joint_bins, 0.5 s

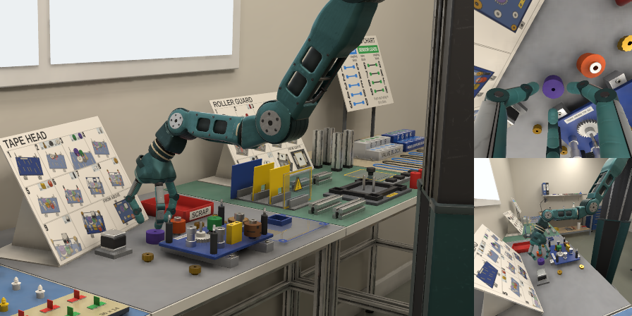R joints 31 24 66 18 -54 151, 520 -234 906, 0 0 -100, -99 14 0, 53, tips 0 -35 152, 30 17 152, -30 18 152. Torso joints 835. Base. Camera 201 1552 1401, 7 -98 -19, -100 -8 3

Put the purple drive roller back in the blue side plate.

128 131 109 132 143 121 92 128 128 128 128 128 128 128 128 128 128 128 128 128
